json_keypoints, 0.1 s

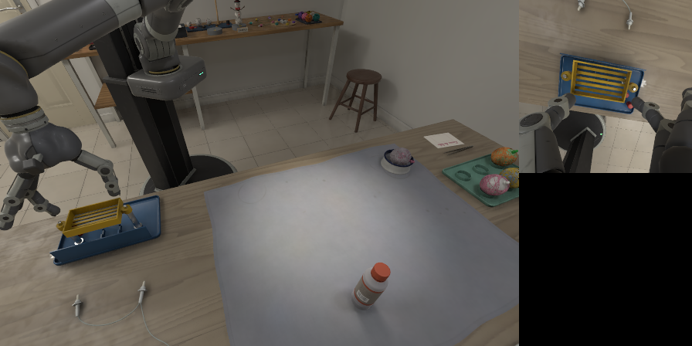R 257 -597 878, 9 -10 -99, -69 -72 1, 99, tips 0 -65 176, 30 124 157, 0 57 178, -30 125 157. Base. Camera 770 -785 1273, -27 68 -68, 94 35 -3
{"arm": {"points": [246.3, -585.5, 997.2, 298.4, -554.0, 877.8, 216.0, -640.3, 878.7], "thumb": [0.0, -65.2, 176.4], "index": [30.3, 124.5, 156.9], "middle": [0.0, 57.4, 178.1], "ring": [-30.3, 124.5, 157.0]}, "base": [0.0, 0.0, 0.000]}

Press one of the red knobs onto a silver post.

{"arm": {"points": [234.6, -586.7, 993.4, 284.0, -560.3, 875.4, 216.8, -638.6, 874.9], "thumb": [0.0, -58.2, 176.4], "index": [30.3, 124.4, 157.4], "middle": [0.0, 45.4, 178.1], "ring": [-30.3, 124.6, 156.9]}, "base": [-0.3, 0.0, 0.000]}
